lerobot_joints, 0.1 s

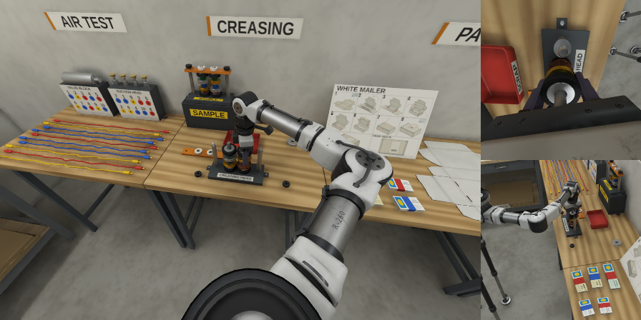R joints 40 93 -88 94 93 -92 -49, 777 69 952, 0 0 -100, -97 -24 0, 56. Torso joints 663. Base. Head 8 45. Camera 251 11 1457, 70 10 -71, 14 -99 0
{"j1.pos": 39.9, "j2.pos": 92.6, "j3.pos": -87.8, "j4.pos": 94.0, "j5.pos": 92.9, "j6.pos": -91.9, "j7.pos": -49.5, "grip.pos": 51, "t1.pos": 662.6, "forward.pos": 0.0, "left.pos": 0.0, "turn_left.pos": 0.0, "pan.pos": 7.9, "tilt.pos": 45.0}

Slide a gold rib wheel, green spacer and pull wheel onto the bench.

{"j1.pos": 39.9, "j2.pos": 94.4, "j3.pos": -86.9, "j4.pos": 93.9, "j5.pos": 94.8, "j6.pos": -92.6, "j7.pos": -49.5, "grip.pos": 42, "t1.pos": 665.4, "forward.pos": 0.1, "left.pos": 0.0, "turn_left.pos": 0.0, "pan.pos": 8.0, "tilt.pos": 45.0}
